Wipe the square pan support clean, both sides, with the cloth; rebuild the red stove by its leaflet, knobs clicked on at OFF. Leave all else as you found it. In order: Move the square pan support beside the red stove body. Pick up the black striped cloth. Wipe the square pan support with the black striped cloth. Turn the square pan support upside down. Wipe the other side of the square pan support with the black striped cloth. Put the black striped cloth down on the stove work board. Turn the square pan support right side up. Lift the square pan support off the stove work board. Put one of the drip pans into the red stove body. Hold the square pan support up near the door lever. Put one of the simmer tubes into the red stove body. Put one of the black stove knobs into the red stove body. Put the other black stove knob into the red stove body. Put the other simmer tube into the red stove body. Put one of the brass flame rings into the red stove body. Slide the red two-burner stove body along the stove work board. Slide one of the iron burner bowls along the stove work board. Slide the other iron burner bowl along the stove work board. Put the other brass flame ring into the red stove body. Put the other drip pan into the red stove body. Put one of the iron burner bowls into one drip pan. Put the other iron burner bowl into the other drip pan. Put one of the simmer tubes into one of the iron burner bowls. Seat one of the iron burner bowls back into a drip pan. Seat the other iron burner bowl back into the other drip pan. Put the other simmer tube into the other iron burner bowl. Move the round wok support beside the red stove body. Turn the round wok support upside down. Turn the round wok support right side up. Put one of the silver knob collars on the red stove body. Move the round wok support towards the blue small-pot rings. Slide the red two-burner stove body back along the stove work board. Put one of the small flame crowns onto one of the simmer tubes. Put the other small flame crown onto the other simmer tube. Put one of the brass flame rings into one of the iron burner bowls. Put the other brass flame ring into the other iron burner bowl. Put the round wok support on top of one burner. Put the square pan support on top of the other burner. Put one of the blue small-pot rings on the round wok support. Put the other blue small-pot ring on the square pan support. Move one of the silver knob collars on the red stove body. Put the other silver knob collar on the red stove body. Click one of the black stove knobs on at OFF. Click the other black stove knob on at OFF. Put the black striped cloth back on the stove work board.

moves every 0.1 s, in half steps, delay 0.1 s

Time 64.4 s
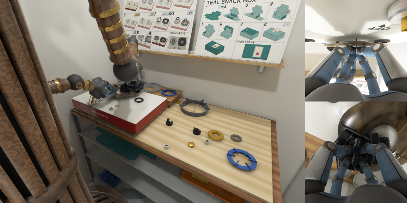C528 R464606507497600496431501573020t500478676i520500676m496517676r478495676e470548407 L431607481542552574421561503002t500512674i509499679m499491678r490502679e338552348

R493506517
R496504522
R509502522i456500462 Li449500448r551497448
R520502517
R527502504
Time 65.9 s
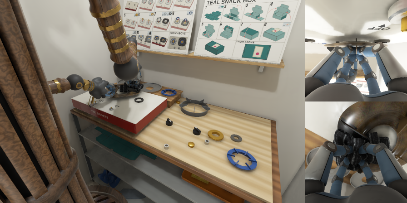C528 R462606509498600495428502570020t500478676i519500676m495517675r478495676e471547409 L430607481542552574421561503002t500512674i509499679m499490678r490501679e338552348

hold
hold
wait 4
R495496498
R493490499501502502500
R493480499501504502500
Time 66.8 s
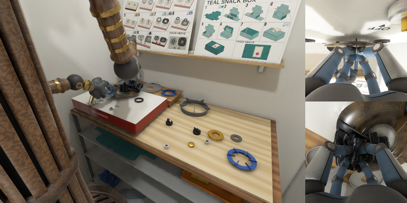C528 R462605509498600495428502570020t500478676i519500676m495517675r478495676e470547409 L430607481542552574421561503002t500512674i509499679m499490678r491501679e338552348

R496468500498506501500
R493462508498510501500
R491464518500514500500 Lt500473478i448500447m503549452r551495448
R486474530500518500500
R482482540499522498500
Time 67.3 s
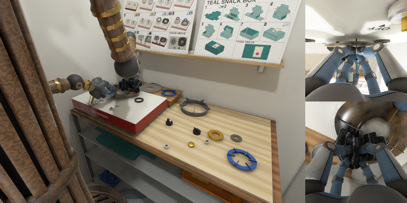C528 R460597512498600496436502577020t500478676i520499676m496517676r478495676e471546412 L430607481542552574421561503002t500512674i509499679m499490678r491501679e338552348

R481492546497524499500
R482498548500524500500
R485506541500524500500
R489512531500522500500
R494516519502522499500
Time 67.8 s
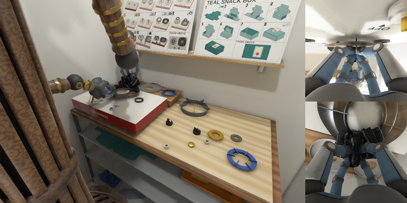C528 R456597524497600495454503589020t500478676i520498676m498517676r479497676e470540424 L430607481542552574421561503002t500512674i509499679m499490678r490501679e338552348

R496518509502520499500
R495514498502518499500
R493512490500518500500
R492510484499516498500
R490508485499512498500
